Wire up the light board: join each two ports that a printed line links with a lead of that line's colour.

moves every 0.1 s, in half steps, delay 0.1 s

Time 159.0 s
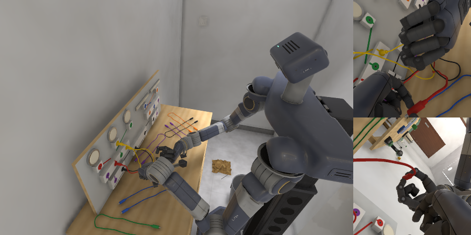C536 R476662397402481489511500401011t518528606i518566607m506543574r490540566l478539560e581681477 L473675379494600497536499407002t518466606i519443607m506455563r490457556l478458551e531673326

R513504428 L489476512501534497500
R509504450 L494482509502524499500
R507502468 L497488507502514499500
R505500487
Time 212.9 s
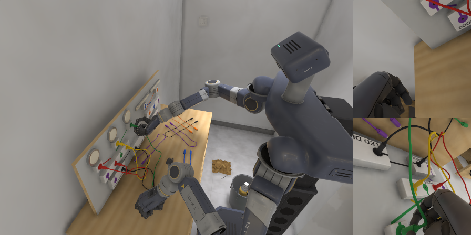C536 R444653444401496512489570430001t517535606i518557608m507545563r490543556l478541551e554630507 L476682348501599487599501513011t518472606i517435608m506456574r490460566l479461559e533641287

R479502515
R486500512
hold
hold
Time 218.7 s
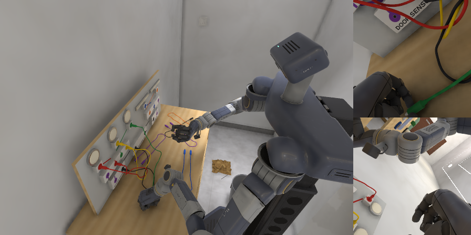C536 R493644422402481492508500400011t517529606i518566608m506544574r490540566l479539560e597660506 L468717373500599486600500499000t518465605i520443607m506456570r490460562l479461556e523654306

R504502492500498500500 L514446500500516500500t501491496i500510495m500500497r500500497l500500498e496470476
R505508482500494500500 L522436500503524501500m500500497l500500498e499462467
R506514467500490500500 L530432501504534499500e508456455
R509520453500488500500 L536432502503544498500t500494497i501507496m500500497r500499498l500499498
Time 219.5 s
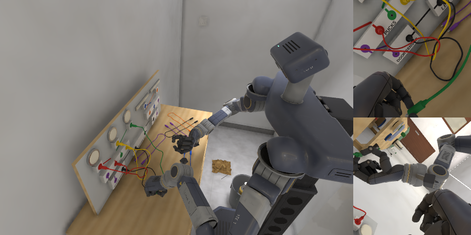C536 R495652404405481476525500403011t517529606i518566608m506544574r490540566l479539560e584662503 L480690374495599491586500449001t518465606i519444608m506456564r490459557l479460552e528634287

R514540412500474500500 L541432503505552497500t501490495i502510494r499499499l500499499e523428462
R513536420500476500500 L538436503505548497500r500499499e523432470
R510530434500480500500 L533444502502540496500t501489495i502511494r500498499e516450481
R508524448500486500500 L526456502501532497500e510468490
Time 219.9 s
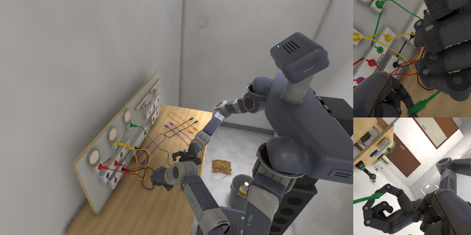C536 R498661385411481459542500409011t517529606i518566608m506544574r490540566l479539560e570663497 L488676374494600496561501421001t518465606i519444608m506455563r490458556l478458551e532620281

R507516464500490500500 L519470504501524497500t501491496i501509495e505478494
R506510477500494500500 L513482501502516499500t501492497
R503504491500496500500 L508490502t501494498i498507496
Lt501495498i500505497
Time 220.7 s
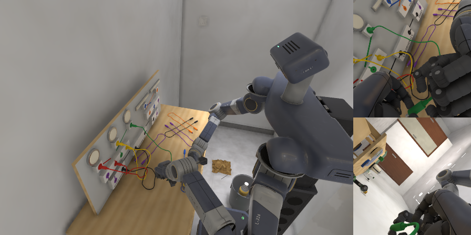C536 R499664378414481453548500412011t517529606i518566608m506544574r490540566l479539560e565663494 L492670375495600497548500412001t518466607i518444608m506455563r490457556l478458551e534617280

L502502499
R504498502
hold
hold
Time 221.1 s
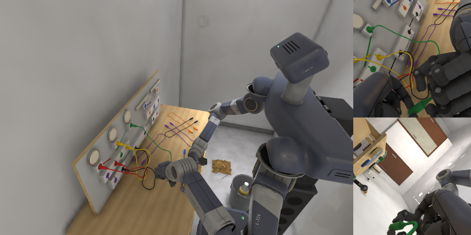C536 R499664378414481453548500412011t517529606i518566608m506544574r490540566l479539560e565663494 L492671375495600497548500412001t518466607i518444608m506455563r490457556l478458551e534617280

R501500502
hold
hold
hold
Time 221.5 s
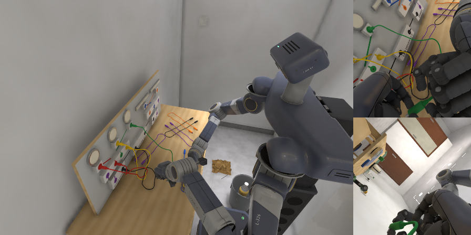C536 R499664378414481453548500412011t517529606i518566608m506544574r490540566l479539560e565663494 L492671375495600497548500412001t518466607i518444608m506455563r490457556l478458551e534617280

hold
R498504497
R491508494499500503500
R487512492
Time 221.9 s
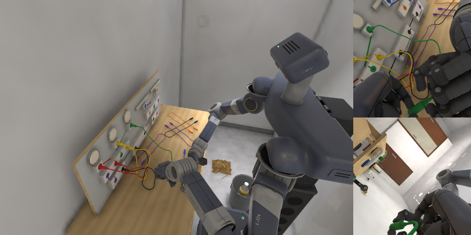C536 R498664378414481453548500412011t517529606i518566608m506544574r490540566l479539560e565663494 L492671375495600497548500412001t518466607i518444608m506455563r490457556l478458551e534617280

R486514490499500503500t500504500i500496500
R489512491t500505500i500495500
R492508496499500503500i500495500
R496504498i501495500
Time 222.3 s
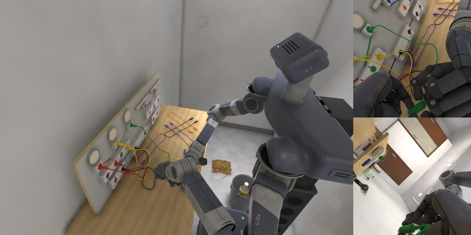C536 R495667375414479453548500413006t517532606i518562608m506543574r490540566l479539560e562664490 L492671375495600497548500412001t518466607i518444608m506455563r490457556l478458551e534617280

R497502499498500501500i501495500
Ri501495500
Rt500498500i500499499
Rt501504498i501495497m500500499r500500499l500500499
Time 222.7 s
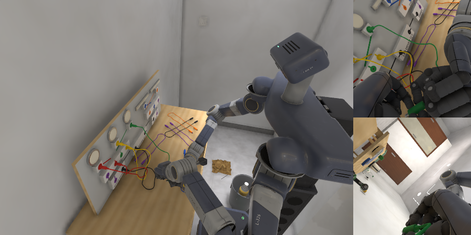C536 R494668375415478453549500413002t517533606i519558608m506543574r490540566l479539560e562665490 L492671375495600497548500412001t518466607i518444608m506455563r490457556l478458551e534617280

Rt501509496i501491495m500500497r500500497l500500497
Rt501512494i502488493l501500497
Rm500500497r500500497
Rt501511495m500500497r500500497l501501497
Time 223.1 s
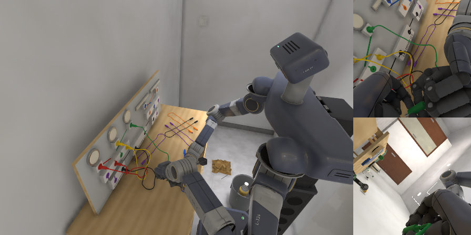C536 R494668375415478453549500413001t518534606i518557608m506544572r490540564l479539558e562665490 L492671375495600498548500412001t518466606i518443608m506455563r490457556l478458551e534617280

Rm500500497r500500497
Ri502488494m500500497r500500497l500500498
Rm500500497r500500497l500500498 Lt500496499i501505498
Lt500499499i500502499
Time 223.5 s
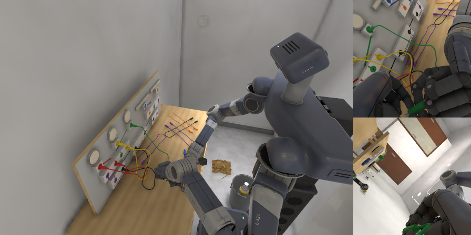C536 R494668375415478453549500413001t518535606i518557608m506544569r490540561l479540555e562665490 L492671375495600497548500412001t518466606i518443608m506455563r490457556l478458551e534617280

Rt502512494i503487493m500500497r500501497l500501498 L500498500t500501500i500499500
Lt500502500i500498500
Rm500500497l500501498 L502496499t500504500i499497500
L502490499t500505500i499496499
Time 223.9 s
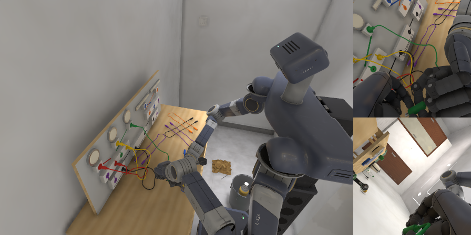C536 R494668375415478453548500413001t518534606i518557609m506544565r490541557l479541552e561665490 L492671375495600497548500412004t518467607i518441609m506455563r490457556l478458551e534617280

Rm500501498r499501499l500501499 L500484500t500508500i499489499m500501505r500502504l500501504
L496474498t499505500i499491499m500501506r500501503l500501503
R502498503500502500500 L493468497t500499500i500498500m500500506r500502507l501502506
R497500507503504501500i503487492r500502499 L493472497t500497500m500500506r500501504l500500503
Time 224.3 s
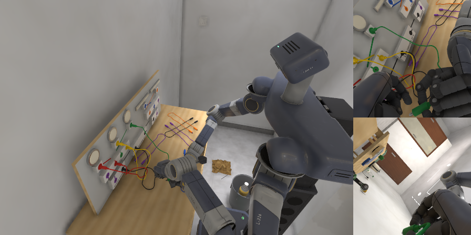C536 R494668375415478453548500413001t518534606i518557609m506545563r490541556l478542551e561665490 L491667374495600497548500412016t518474607i517432608m506456567r490458559l478459553e534616279

R488502514507508503500 L494478499498502501500m500500505r500500504l500500503
R474504525512516504500 L494478502496506508500r500500502l500500502e493480505
R462508536518524502500 L495476506493510515500m500500502r500500502
R448510548526532502500 L495474511490514521500r500500502
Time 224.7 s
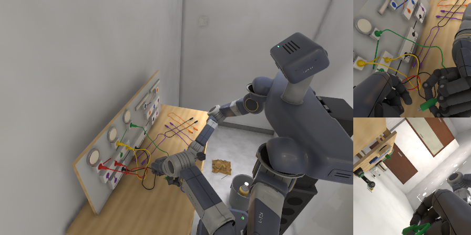C536 R489669379411480459540507409001t518534606i518557609m506545563r490543556l478542551e565667490 L488661374491599496545500411011t518471607i518434608m506456573r490459564l478460558e533611280

R437512556530538501500 L493474515486520529500r500500502l501500501
R430514561533542499500 L493478517485526537500r500501501
R427514563534544496500 L495484521485528545500
R426514561533544494500 L496488522487530548500l500501501e493494505
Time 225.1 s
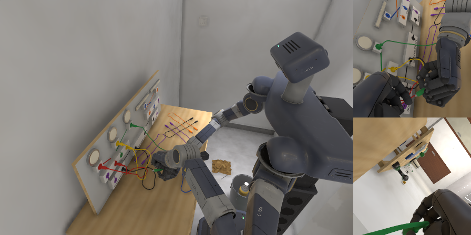C536 R476672390403486479517526405001t518534606i518557609m506545563r490543556l478542551e570672486 L486657376471595490533500406011t518471607i518434608m506456574r490459566l479460559e531608282

R425516560531542493500 L496490522490530548500e499502498
R427514553526536492500 L496492519493530549500
R432510545517528493500 L494492519495530549500
R441504534512518496500 L494490519498532550500
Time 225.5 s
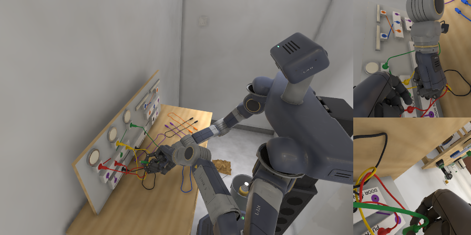C536 R457676405401493509489549413001t518534606i518557609m506545563r490543556l478542551e566678472 L483653381433574495508500400011t518471607i518434608m506456574r490460566l478461560e531611281

R453500523508512497500 L494492519503532549500
R468498513 L494492519505530550500
R482498505 L493492517508530550500
R493498505 L490492517510530549500
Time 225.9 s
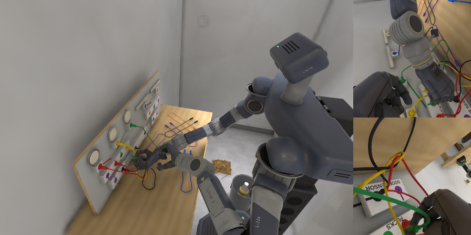C536 R448676410401494516483553417001t518534606i518557609m506545563r490543556l478542551e560675472 L480651386411544514484500401011t518471607i518434608m506456574r490460566l478461560e539626277

L490494517510528546500
L490496514512524538500
L494496512511520529500
L497496509508514521500
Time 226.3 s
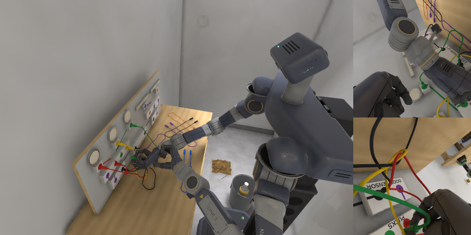C536 R447676410401494516483553417001t518534606i518557609m506545563r490543556l478542551e559674472 L477649390407513534466500406011t518471607i518434608m506456574r490460566l478461560e547638277

L499498506505510514500
hold
hold
hold
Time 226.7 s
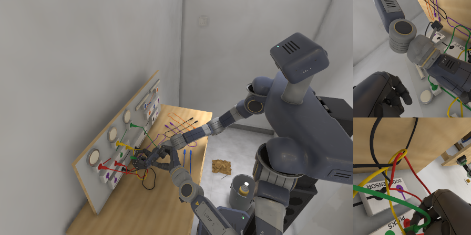C536 R447676410401494516483553417001t518534606i518557609m506545563r490543556l478542551e559674472 L477648391409504540460500408011t518471607i518434608m506456574r490460566l478461560e548640278

hold
L502498503
L502496503
hold
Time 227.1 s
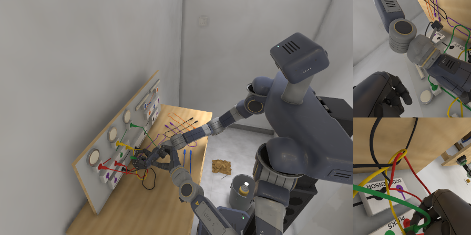C536 R447676410401494516483553417001t518534606i518557609m506545563r490543556l478542551e559674472 L476648391408504540460500408011t518471607i518434608m506456574r490460566l478461560e548640278

hold
hold
R497498502501502497500t502518490i504482488
R490498502498504494500t502522487i505479485
R482498505t503522486i505479484
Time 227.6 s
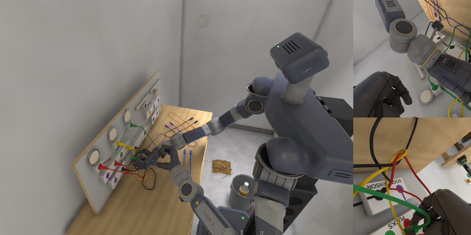C536 R446676411402496517483553417001t518535606i518557609m506545563r490543556l478542551e558673472 L477648391408504540460500408011t518471607i518434608m506456574r490460566l478461560e548640278

R476498507i505478484
R474498508t503522486
R477498509
R481498508
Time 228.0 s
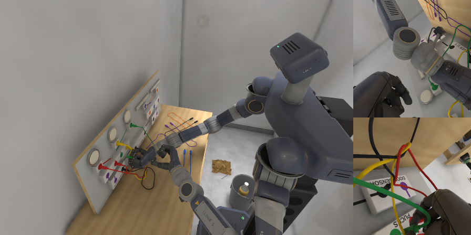C536 R441676412402497518483553417001t518535606i518557609m506545563r490543556l478542551e553670472 L476648391408504540460500408011t518471607i518434608m506456574r490460566l478461560e548640278

R486498507
R489498505
R489498505
R489498505
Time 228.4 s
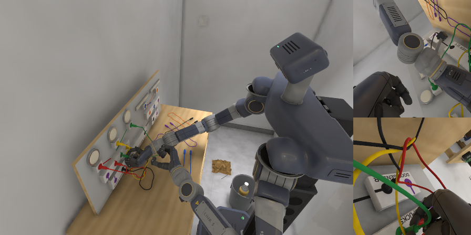C536 R437676413402497518483553417001t517535606i519556609m506545563r490543556l478542551e551668472 L477648391408504540460500408011t518471607i518434608m506456574r490460566l478461560e548640278

R487498509
R482498513
R480498514
R477500516
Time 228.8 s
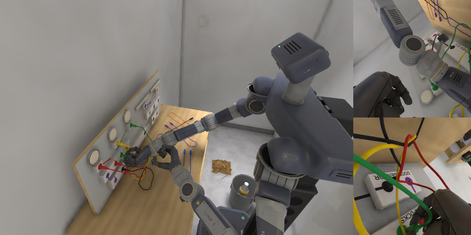C536 R436676413402497517484552416001t517535606i519557609m506545563r490543556l478542551e549667473 L477647391408504540460500408011t518471607i518434608m506456574r490460566l478461560e548640278

R475500520
R478500518
hold
hold
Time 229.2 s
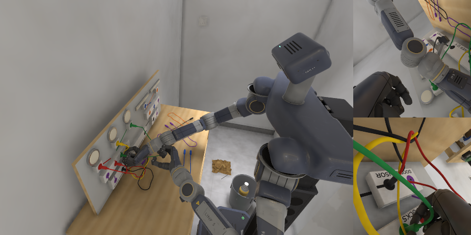C536 R434676414401497517484552416001t517535605i518557608m506545563r490543556l478542551e548666473 L477647391408504540460500408011t518471607i518434608m506456574r490460566l478461560e547640278

R492500510
R499500506
R504500502
R507500500
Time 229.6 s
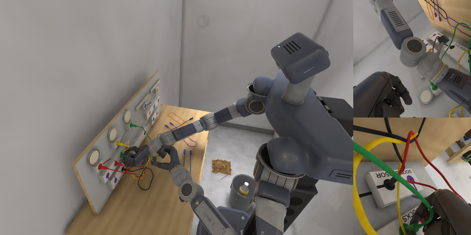C536 R434676414402497517484553417001t517535606i518556609m506545563r490543556l478542551e549667473 L476648391409504540460500408011t518471607i518434608m506456574r490460566l478461560e547640278

hold
hold
R507500500
Rt502514493i503487489m500499502r500499502l500499501
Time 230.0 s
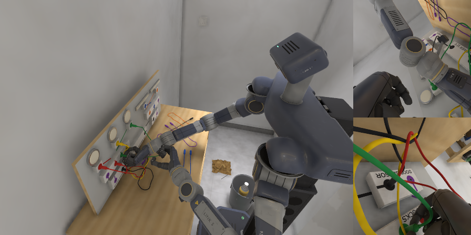C536 R435676414402497518483553417001t517535607i518556609m506545563r490543556l478542551e549667473 L476648391408504540460500408011t518471607i518434608m506456574r490460566l478461560e548640278

R509500499t500498499i500506497m500500506r500498506l501499503
R512500499t499484500i498519498m500498508r500499506l501497506
R518498497t498483501i497522499m500499508r500499508l501498507
R523498494t498482501m500500506r500499505
R534500486t499491499i499506500
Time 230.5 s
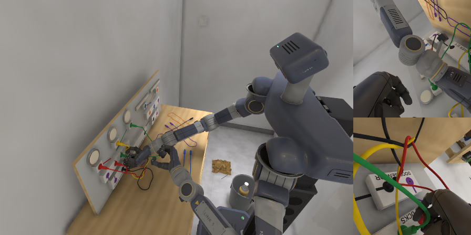C536 R437676413402497518483553417024t516520607i516575607m506543572r490541564l479539558e551669472 L477648391408504540460500408011t518471607i518434608m506456574r490460566l478461560e548640278

R548500479t500496499l500500501
R564502473t501501499r500500501
R574504470499502498500t500503499i500496500
R576504484497506495500t501512499i501488500
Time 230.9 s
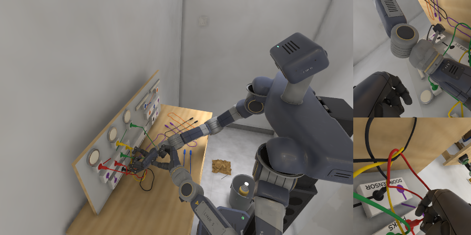C536 R448677408402497518484553417030t516516607i516578607m506544574r490540566l479539559e560676469 L476648391409504540460500408011t518471607i518434608m506456574r490460566l478461560e548640278

R572502501494512492500t501512500
R564498529491518487500t501505499i501496499m500500499r500500499l500500499
R558496555485522481500t500497500i500498500m500499500r500500499l501500500 L502500503501500502500
R549494581481526477500t501502500i500498501r500499500 L506506508502502503500
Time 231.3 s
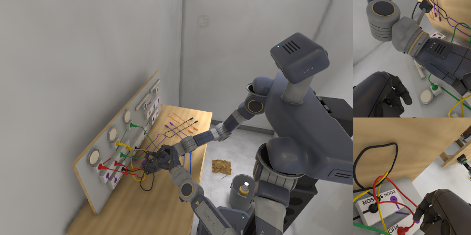C536 R462678409403504525480550416014t517526606i517567607m506544574r490540566l479539559e569681466 L477648391409504540460500408011t518471607i518434608m506456574r490460566l478461560e548640278

R544492598480530475500t500503499i501491498m500500499r500500499l500500499 L511514516503506508500
R541492608477532474500t500501500i500498500m500501500r500500501l500500501 L521528527505510514500
R539492609475532474500t500502499i500497499r500501500l500500501 L527538535508514519500
R540490611473530472500t500501501i499503502m500500501r500500501l500500501 L529540538511516519500
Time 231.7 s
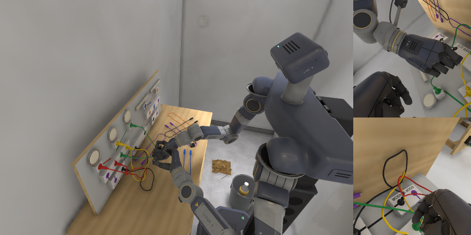C536 R473677432415530544469540414012t517527606i518563607m506544573r490540566l479539559e581685466 L479652395411496545455500411011t518471607i518434608m506456574r490460566l478461560e551651282

R539490612473530472500i500502501 L528540537510516518500
R539492612473530472500 L521532530507512514500
R539492612472528473500 L515520521506508508500
R539490612471526476500 L510510510502504503500
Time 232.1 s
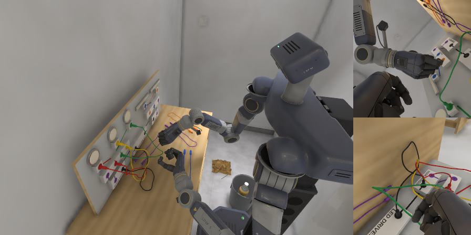C536 R481676453432552552459531414011t517528607i518565608m506544574r490540566l479539560e582684468 L484659402417483552447500415011t518471607i518434608m506456574r490460566l478461560e553659287

R539492612471526476500 L504502502501502502500
R530498610470524475500
R520504610470522477500
R507514612468522478500
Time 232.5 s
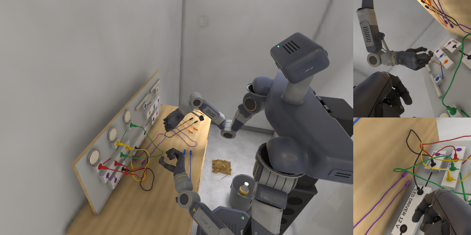C536 R489676480456576547447520418011t517528607i518565608m506544574r490540566l479539560e579680479 L485660403418480554445500417011t518471607i518434608m506456574r490460566l478461560e554661289

R496524610468522478500
R482532607468520478500
R474540606467520481500
R471546598469518483500
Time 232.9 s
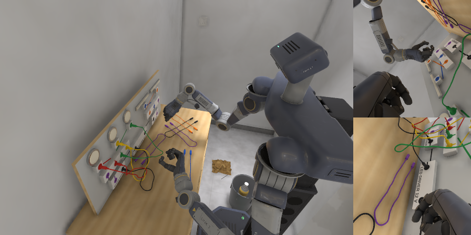C536 R488683504476592531437510423011t517528607i518565608m506544574r490540566l479539560e573671489 L485660404418481554445500417011t518471607i518434608m506456574r490460566l478461560e554661289

R473550587473514485500
R479554571478512489500
R486556554483508493500
R491552533491504497500
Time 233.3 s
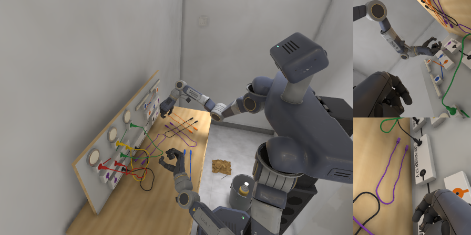C536 R483693520488598515430502428011t517528607i518565608m506544574r490540566l479539560e567664495 L485660404418481554445500417011t518471607i518434608m506456574r490460566l478461560e554661289

R495544518497504499500
R499532506500502500500
R502520499
hold
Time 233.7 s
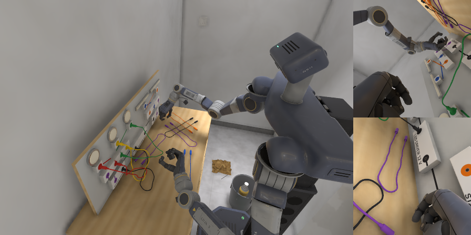C536 R482703525490599510428500430011t517528607i518565608m506544574r490540566l479539560e564661495 L485660404418481554445500417011t518471607i518434608m506456574r490460566l478461560e554661289

R503502498
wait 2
R502498499
hold
L503500498
L502500496
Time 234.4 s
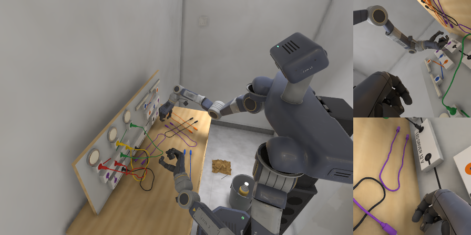C536 R482704524490599510428500430011t517528607i518565608m506544574r490540566l479539560e564661495 L485660404418481554445500417011t518471607i518434608m506456574r490460566l478461560e554661288

hold
hold
hold
R507498503500502500500
R513498508500504500500
